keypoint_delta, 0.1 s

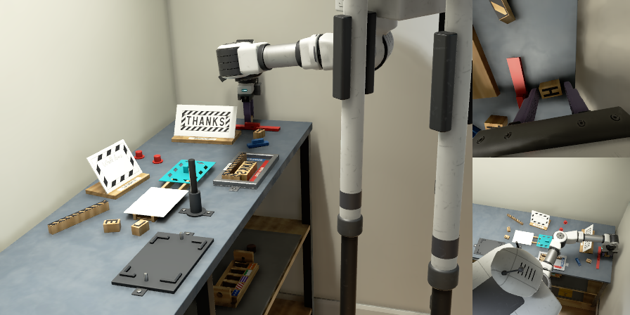R 1 657 2016, 0 100 0, 19 0 98, 48. Base. Camera 681, -2 37 93, 100 6 0

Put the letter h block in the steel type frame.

R500500500504499524495499475 B500500500
